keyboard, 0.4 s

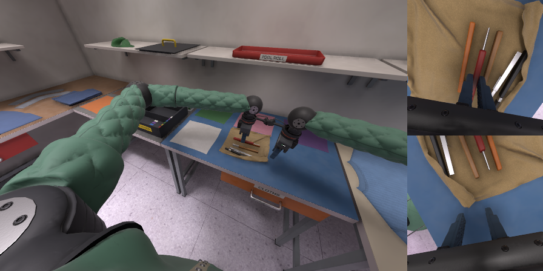R 334 488 434, -12 99 8, 56 0 83, 38. L 216 506 548, 0 100 0, -42 0 -91, 10. Base. Camera 1311, 0 66 76, 100 0 0

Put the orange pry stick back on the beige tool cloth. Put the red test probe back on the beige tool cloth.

R> r1 s1 L> d4 f6 x10
